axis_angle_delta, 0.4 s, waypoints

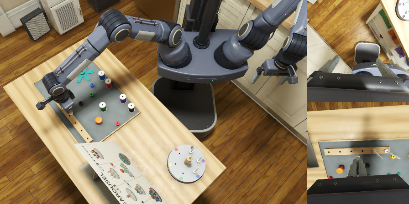R 374 -639 115, 0 0 -100, -73 -69 0, 4. L 318 204 294, 0 0 -100, 0 -100 0, 110. Base. Camera 874 -314 1185, -45 5 -89, 1 100 5

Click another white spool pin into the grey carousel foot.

right position: 7.7 14.8 1.2; rotation: -0.15 0.33 0.93 0.5; gripper: 0.0
left position: 0.0 0.0 0.0
base: 0.0 0.0 0.0
